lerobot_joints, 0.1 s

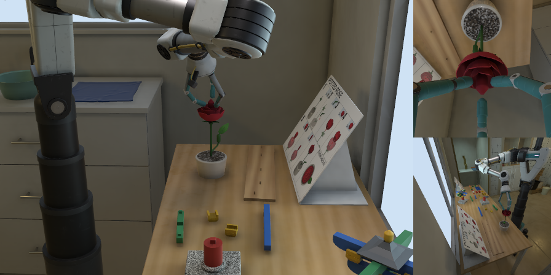R joints 79 42 -111 137 33 -57 1, 453 45 243, 35 43 -83, -40 87 28, 30, tips 0 -22 199, 18 10 199, -18 11 199. Torso joints 477. Base. Camera -98 -1296 699, 35 86 -37, 93 -37 -1
{"j1.pos": 78.7, "j2.pos": 42.0, "j3.pos": -110.8, "j4.pos": 136.5, "j5.pos": 33.2, "j6.pos": -57.3, "j7.pos": 0.6, "grip.pos": 17, "thumb_x.pos": 0.0, "thumb_y.pos": -21.7, "thumb_z.pos": 199.5, "index_x.pos": 18.1, "index_y.pos": 10.3, "index_z.pos": 199.2, "middle_x.pos": -18.2, "middle_y.pos": 10.6, "middle_z.pos": 199.1, "t1.pos": 476.9, "forward.pos": 0.0, "left.pos": 0.0, "turn_left.pos": 0.0}

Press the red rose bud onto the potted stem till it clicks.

{"j1.pos": 81.4, "j2.pos": 42.7, "j3.pos": -110.8, "j4.pos": 138.4, "j5.pos": 35.4, "j6.pos": -57.6, "j7.pos": 0.9, "grip.pos": 26, "thumb_x.pos": 0.0, "thumb_y.pos": -29.6, "thumb_z.pos": 199.4, "index_x.pos": 25.3, "index_y.pos": 14.9, "index_z.pos": 199.1, "middle_x.pos": -25.1, "middle_y.pos": 14.6, "middle_z.pos": 199.1, "t1.pos": 475.6, "forward.pos": 0.0, "left.pos": -0.1, "turn_left.pos": 0.0}
